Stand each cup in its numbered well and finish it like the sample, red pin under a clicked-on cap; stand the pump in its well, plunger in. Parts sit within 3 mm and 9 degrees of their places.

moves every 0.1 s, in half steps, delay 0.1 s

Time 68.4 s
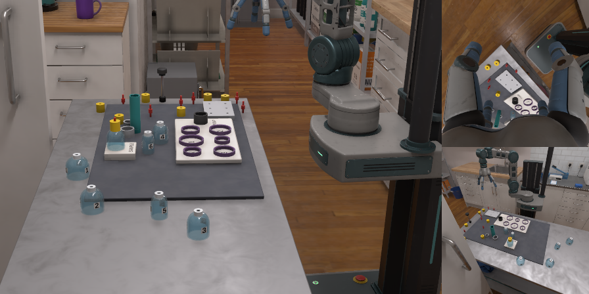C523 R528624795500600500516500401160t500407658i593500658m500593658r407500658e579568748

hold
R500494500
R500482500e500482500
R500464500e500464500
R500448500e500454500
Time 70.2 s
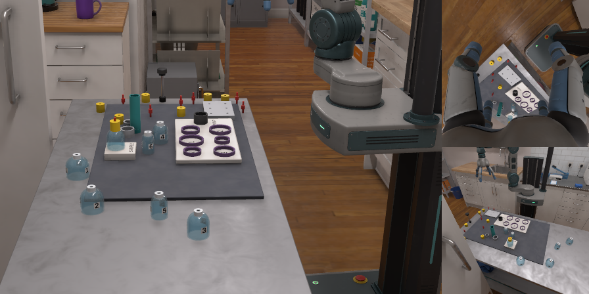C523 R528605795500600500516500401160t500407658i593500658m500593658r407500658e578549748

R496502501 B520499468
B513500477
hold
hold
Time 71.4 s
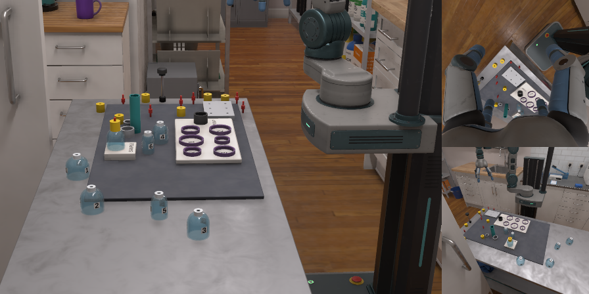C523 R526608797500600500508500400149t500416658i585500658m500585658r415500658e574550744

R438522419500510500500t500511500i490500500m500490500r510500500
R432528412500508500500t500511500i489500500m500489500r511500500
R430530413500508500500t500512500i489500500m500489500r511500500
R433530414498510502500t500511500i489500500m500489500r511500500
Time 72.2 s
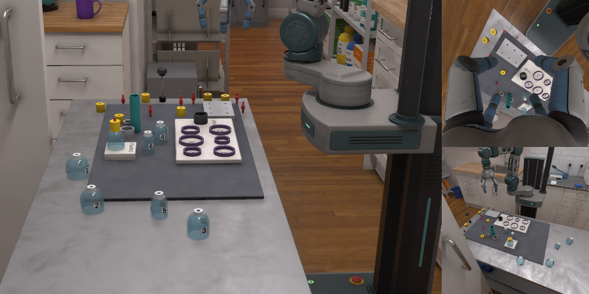C523 R497619761499600499492499400095t500445658i559500658m500559658r441500658e564550734

R433530414498512502500t500503500i495500500m500495500r505500500
R433528414498512502500i498500499m500498499r502500499
R433528414498512502500t500506499i494500499m500494499r506500499
R433528414498512502500t500501500i498500500m500499500r502500500
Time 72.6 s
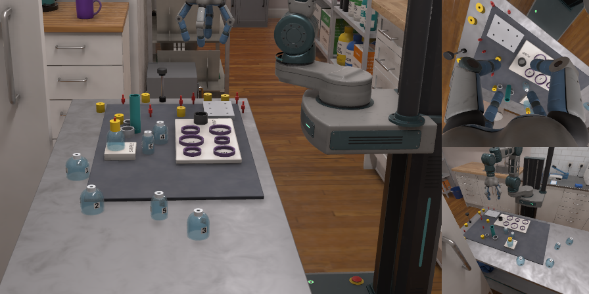C523 R483625742499600499483499402083t500449658i552500658m500552658r448500658e553550731

R435528414498512502500t500499500
R433528414498514502500m500501500
R431528415498514502500i501500500r499500500
R433530416498514502500
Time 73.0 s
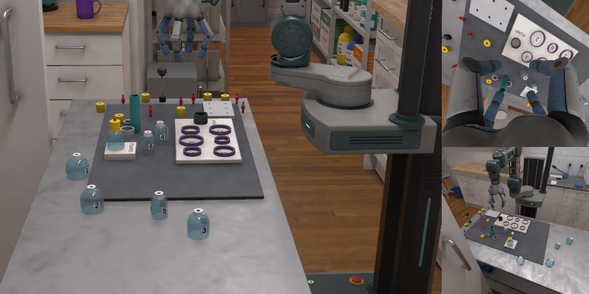C523 R469631724498600499473498404081t500450658i550500658m500550658r450500658e539550725

R433530416498514502500
R433528416499514504500
R433528414498512502500
R433528414498512502500
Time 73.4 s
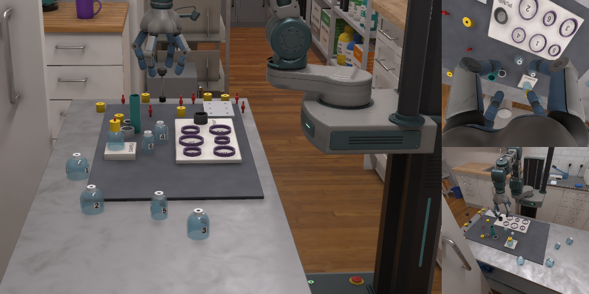C523 R455637706497600499463497407082t500450658i550500658m500550657r450500658e523553716

R433530416498512502500
R433530416499512504500
R433528414499512504500
R431528415498512502500
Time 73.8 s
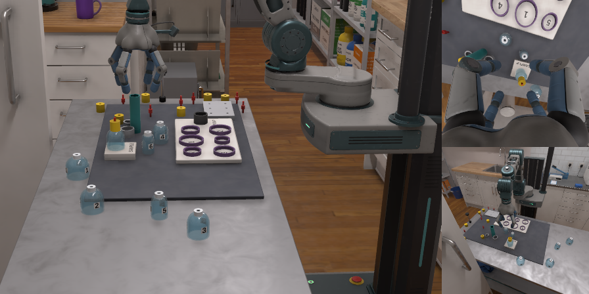C523 R441644688496600498455497411082t500450658i550500658m500550657r450500658e509559704

R431528415498512502500
R431530417498510502500
R433532416499510504500
R433536418499510504500
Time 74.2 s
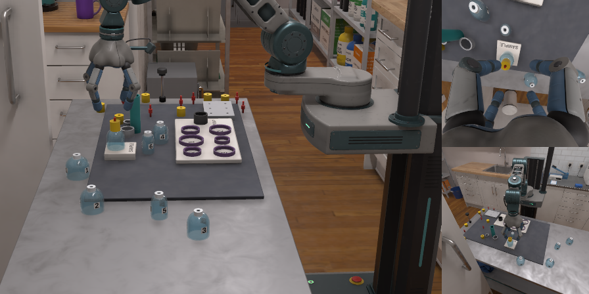C523 R427650670496600498448496415082t500450658i550500658m500550657r450500658e495571691

R436544422498508502500
R442554431498508502500
R459558451
R476554472500504502500
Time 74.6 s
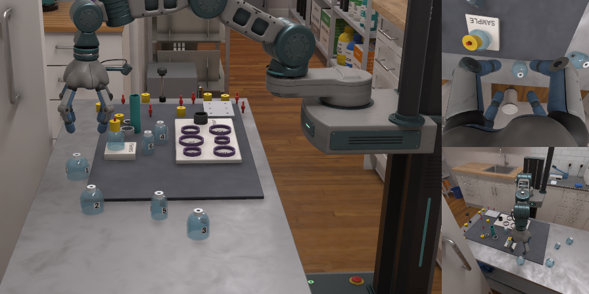C523 R415660654495600498442495418082t500450658i550500658m500550657r450500658e485591679

R488532492
R494512499
hold
hold
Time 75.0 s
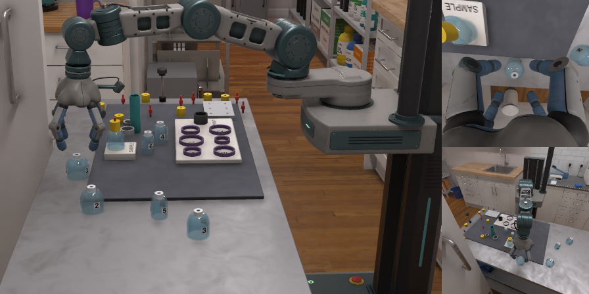C523 R412666652494600498441495419082t500450658i550500658m500550657r450500658e484595678

R500500500
hold
hold
R494520501498500502500
R490544500t500506500i494500500m500494500r506500500
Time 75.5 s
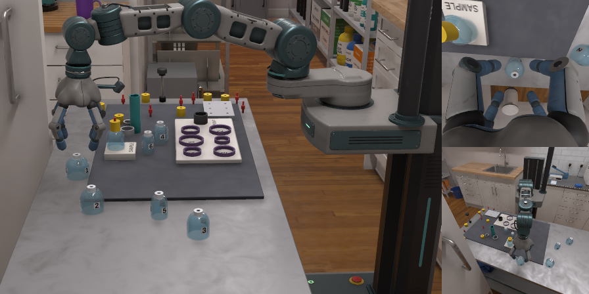C523 R412666652494600498442495419082t500450658i550500658m500550657r450500658e484595678

R492564502498500502500t500512500i488500500m500488500r512500500
R494570499499500504500t500512500i488500500m500488500r512500500
R498558500t500512500i488500500m500488500r513500500
R500540500t500502499i497500499m500497499r503500499
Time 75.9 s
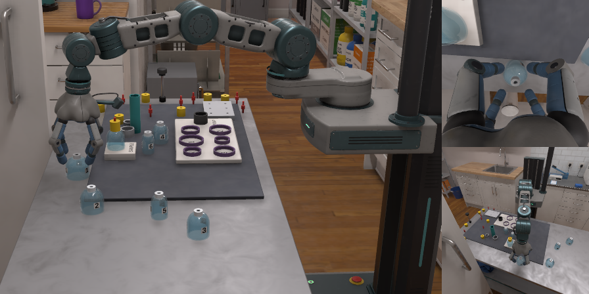C523 R411679652492600497442493419060t500461658i540500658m500540657r460500658e482600678

R500520500t500506498i491500497m500491497r509500497
Rt500510497i484500495m500484495r516500495
R500502500t500513496i481500494m500481494r519500494
Rr518500494
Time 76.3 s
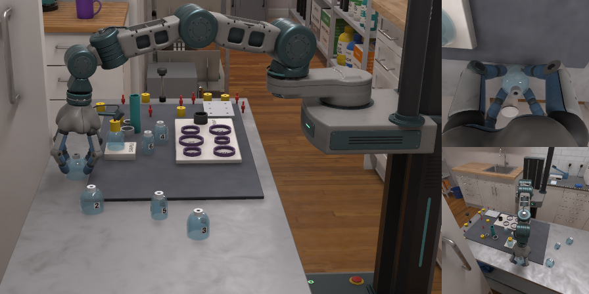C523 R411683652491600497442493419051t500466657i535500657m500535657r465500657e482601678

hold
hold
R500478500
R502452502
R514422507
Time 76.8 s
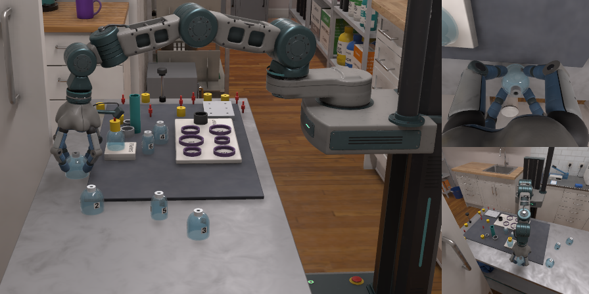C523 R411680652491600497442493419051t500466657i535500657m500535657r465500657e482600678

R526406517
R546406531
R564418544
R579436553
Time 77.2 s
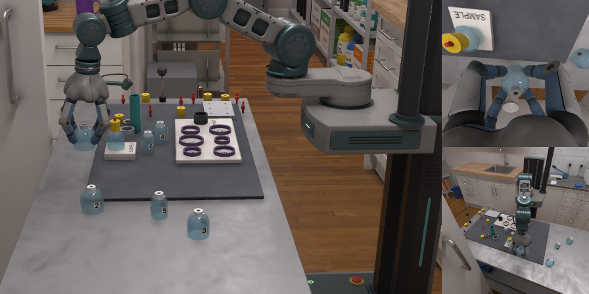C523 R420660657491600497442492419051t500466657i535500657m500535657r465500657e491578684

R588454557
R595474562
R597486563500500498500
R600496565e575448562
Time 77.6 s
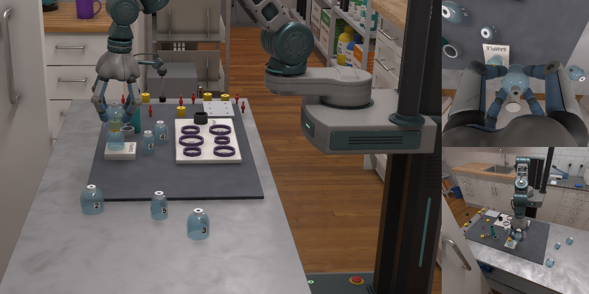C523 R439654670490599497442492419051t500466657i535500657m500535657r465500657e507561695

R599502563
R598508565500500498500
R597514563
R595522562
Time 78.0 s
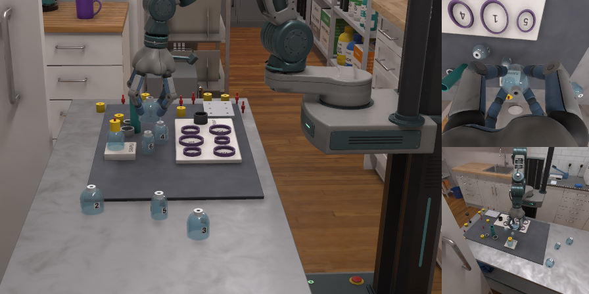C523 R456655681490599496442491419051t500466657i535500657m500535657r465500657e519554705

R593532560
R585546555
R574558548
R547560531
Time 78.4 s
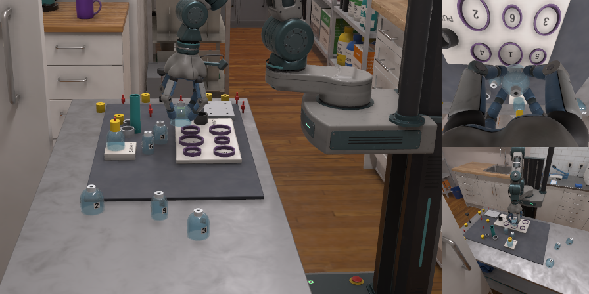C523 R477664695490599496442491419051t500466657i535500657m500535657r465500657e533550715

R524552515
R509532504500500500500
hold
hold
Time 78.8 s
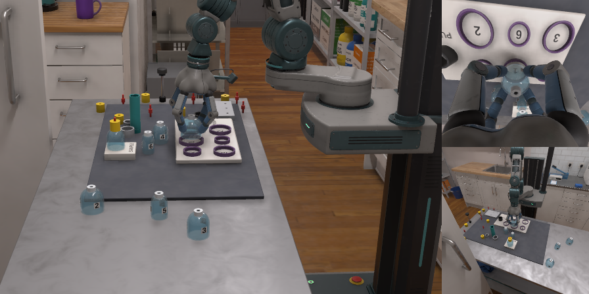C523 R480672697490599496442491419051t500466657i535500657m500535657r465500657e530551714

hold
R498500500
R498504500
R498514498502500498500
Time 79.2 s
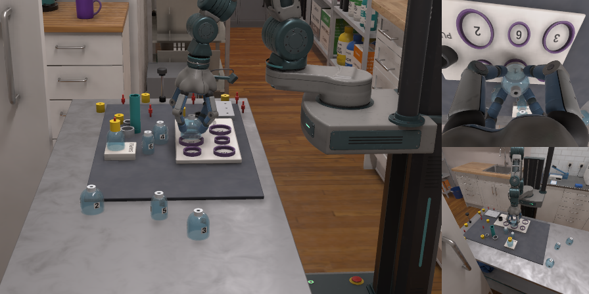C523 R480672697490599496442491419051t500466657i535500657m500535657r465500657e529551714

R495520497
R498520498500500498500e476508501
R500514500t500506498i491500497m500491497r509500497e485506507
R500508502t500501500i499500500m500500499r499500500e491504506
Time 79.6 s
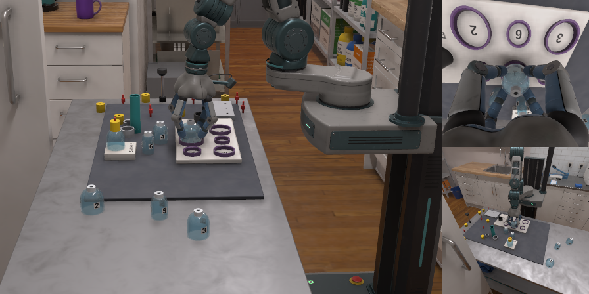C523 R479676696492600496442492419051t500465657i535500657m500536657r465500657e525553713

Rt500498500i502500500m500502500r498500500e497502505
Rt500496500i504500500m500504500r496500500
Rt500491500i509500500m500509500r491500500
R500502500t500490500i509500500m500509500r491500500
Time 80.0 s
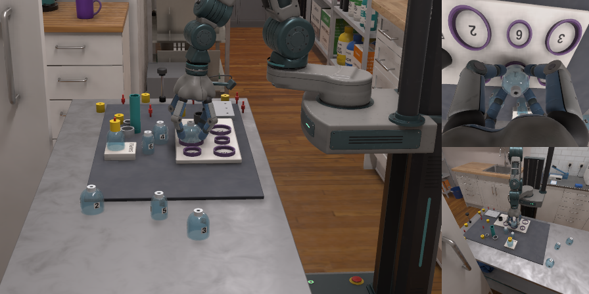C523 R479676696492600496442492419061t500461657i539500657m500540657r460500657e524553714

Rt500493500m500506500r494500500
R500496500
R500480500
R500464500
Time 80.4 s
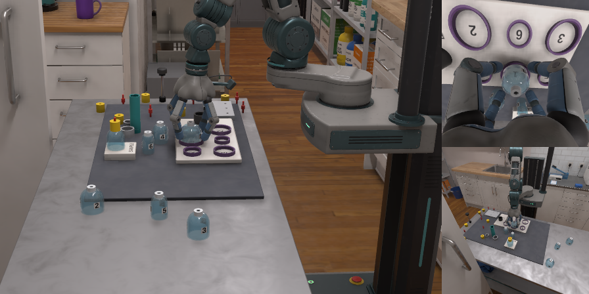C523 R479675696492600496442492419073t500454657i546500657m500546657r454500657e525552714

R495450503
R483446508502504498500
R457456517503512495500
R430472527502518491500t500503500i497500500m500497500r503500500
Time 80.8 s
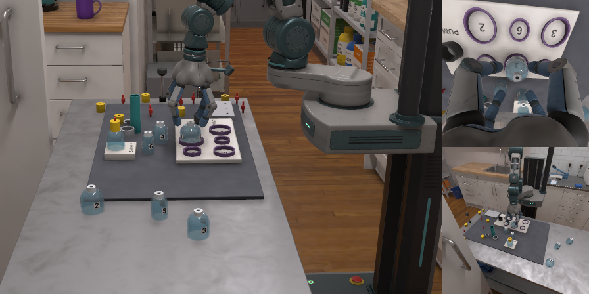C523 R475664698493600497439493421073t500454657i546500657m500546657r454500657e530551717

R413492535502522489500i495500500m500496500r505500500
R414508537504522491500i497500500m500497500r502500500
R438522527503516493500t500503500i494500499m500495499r506500499
R465528516502508498500t500499500i500500501m500501500r500500501
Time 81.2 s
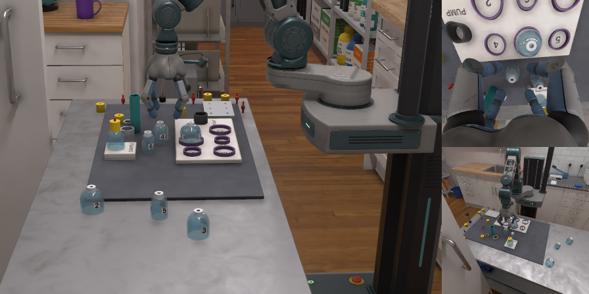C523 R459665705500600500428500431066t500457657i542500657m500542657r458500657e516556716

R485520507t500503500i494500499m500495499r505500499
R496508501500502502500t500499501i502500501m500502501r497500501
Ri502500500
hold
